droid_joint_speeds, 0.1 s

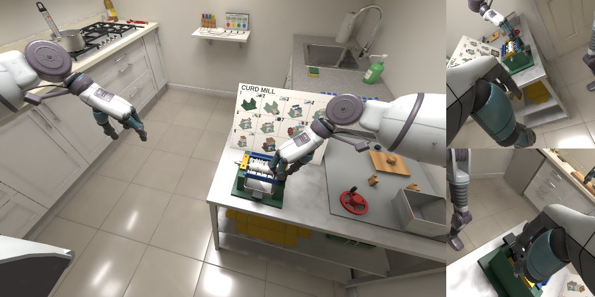R joints 90 57 -97 115 114 -60 -64, 481 -143 1033, -1 -1 -100, -35 94 0, 12, tips 19 43 152, 33 75 154, 8 76 154. L joints 60 84 -54 114 118 -71 -61, 471 384 1133, 1 0 -100, -9 100 0, 50, tips 21 -9 153, 21 -106 155, 9 -54 92. Torso joints 568. Base. Camera 104 12 1546, 66 11 -75, 16 -99 0

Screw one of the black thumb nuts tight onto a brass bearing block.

[0.05, 0.19, -0.10, 0.27, -0.48, 0.52, 0.98, 1.00, 0.000, 0.000, 0.000, 0.000, 0.000, 0.000, 0.000, 0.000, 0.000, 0.00, 0.00, 0.00, -0.01, 0.00, 0.00, 0.00, 0.58, 0.000, 0.000, 0.000, 0.000, 0.000, 0.000, 0.000, 0.000, 0.000, 0.000, 0.000, 0.000, 0.00]
